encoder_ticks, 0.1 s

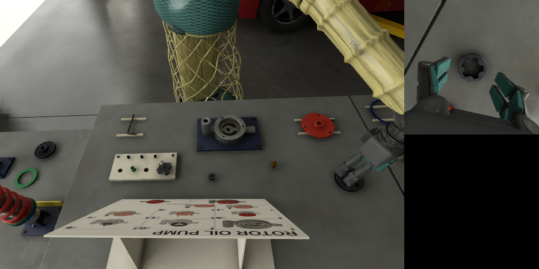R joints 105 -16 -7 38 12 -67 12, 1011 4 66, 0 0 -100, -4 -100 0, 92. Torso joints 667. Base. Camera 1091 -475 632, -55 20 -81, 42 91 -6
3245,1861,1971,2481,2179,1283,2182,92,667,0,0,2048

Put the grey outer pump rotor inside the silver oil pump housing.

3241,1861,1971,2478,2179,1285,2183,92,666,0,0,2048
